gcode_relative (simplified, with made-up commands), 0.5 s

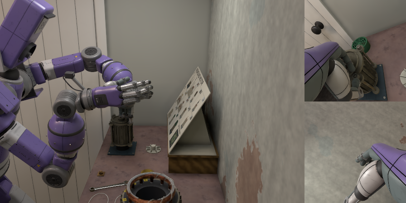R 545 -237 490, 83 53 18, 52 -85 10, 96, tips 15 -12 123, 21 106 124, 4 106 125, -13 107 122. L 513 180 166, 1 1 -100, 30 -96 -1, 9, tips 17 -30 106, 18 -64 108, 6 -44 74, -10 -40 66. Base. Camera 525 -1099 747, 7 93 -35, 100 -8 0

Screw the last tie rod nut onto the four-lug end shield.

T2 G91 G1 X0.0 Y0.8 Z-3.4 A0.0 B0.0 C-0.8 S3.4
T2 M100 (thumb) 0.0 1.6 0.1
T2 M100 (index) 0.4 6.2 0.1
